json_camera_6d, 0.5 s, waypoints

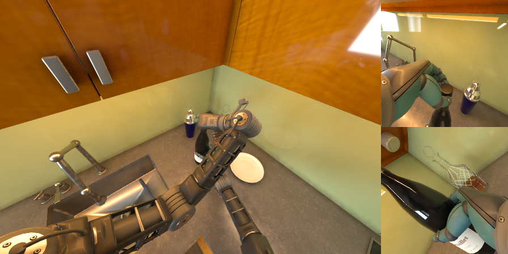R 62 129 752, -81 -41 42, 58 -57 57, 79, tips 15 4 124, 21 104 125, 4 93 126, -13 95 122. L 67 -27 590, -3 6 100, 99 15 2, 28, tips 15 -25 124, 24 -69 126, 6 -68 125, -10 -43 56. Base. Camera 741, 0 -71 -70
{"right": {"position": [0.062, 0.129, 0.752], "rotation": [-0.005, -0.711, -0.703, 0.585, -0.572, 0.575], "gripper": 0.079, "thumb": [0.015, 0.004, 0.124], "index": [0.021, 0.104, 0.125], "middle": [0.004, 0.093, 0.126], "ring": [-0.013, 0.095, 0.122]}, "left": {"position": [0.067, -0.027, 0.590], "rotation": [0.145, -0.987, 0.067, 0.989, 0.146, 0.016], "gripper": 0.028, "thumb": [0.015, -0.025, 0.124], "index": [0.024, -0.069, 0.126], "middle": [0.006, -0.068, 0.125], "ring": [-0.010, -0.043, 0.056]}, "base": [0.000, 0.000, 0.000]}

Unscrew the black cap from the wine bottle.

{"right": {"position": [0.062, 0.128, 0.753], "rotation": [-0.003, -0.715, -0.699, 0.586, -0.568, 0.578], "gripper": 0.064, "thumb": [0.019, 0.051, 0.114], "index": [0.021, 0.088, 0.129], "middle": [0.004, 0.080, 0.124], "ring": [-0.012, 0.089, 0.123]}, "left": {"position": [0.067, -0.028, 0.590], "rotation": [0.106, -0.992, 0.066, 0.992, 0.110, 0.060], "gripper": 0.038, "thumb": [0.015, -0.021, 0.125], "index": [0.024, -0.073, 0.126], "middle": [0.006, -0.073, 0.126], "ring": [-0.010, -0.042, 0.056]}, "base": [0.000, 0.000, 0.000]}
